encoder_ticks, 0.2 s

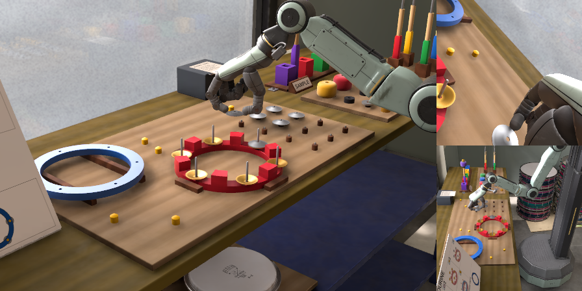R joints -6 16 104 8 -83 -11, 651 106 835, 0 0 -100, 95 32 0, 19, tips 22 29 129, 23 81 131, 8 53 79, -13 49 71. Torso joints 595. Camera -97 1175 1320, 55 -74 -40, -80 -60 1
1980,2228,3230,2135,1101,1925,19,22,29,129,23,81,131,8,53,79,-13,49,71,595

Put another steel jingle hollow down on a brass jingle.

1896,2228,3251,2031,1084,2075,14,22,31,128,23,77,129,8,53,79,-14,50,70,595
